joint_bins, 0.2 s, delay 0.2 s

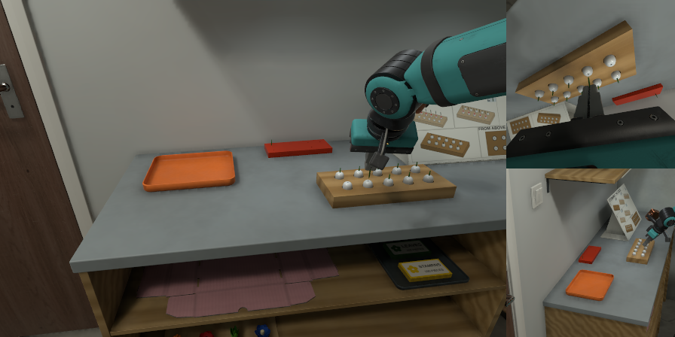R joints -1 -19 130 -26 45 51, 540 -62 875, 44 -31 -85, 58 82 0, 1. Camera 107 411 1155, 82 -37 -43, -42 -91 -3

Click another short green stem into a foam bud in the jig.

128 128 129 128 127 128 1
